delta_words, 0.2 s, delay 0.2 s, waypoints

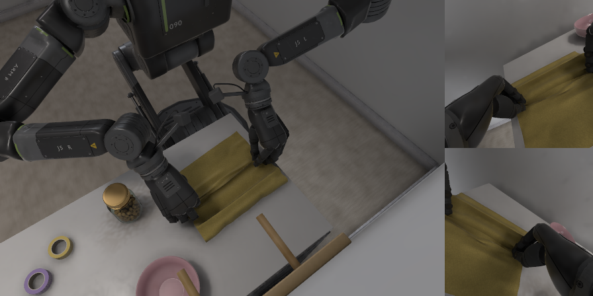R -86 644 245, 14 99 5, 60 -4 -80, 0, tips 16 42 124, 21 47 125, 4 50 125, -13 47 122, -28 49 109. L 66 643 359, -15 97 -18, -60 6 80, 0, tips 15 -40 125, 23 -51 126, 3 -49 125, -13 -47 121, -28 -49 109. Camera 660, -3 85 52, 100 3 0

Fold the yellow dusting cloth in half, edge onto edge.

R left 3 up 20 away 2 tipaway 0t505535481i497482491m501490495r500500500l500501500 L left 3 up 17 away 4 tipaway 0t505461478i496523489m501510495r500500500l500499500
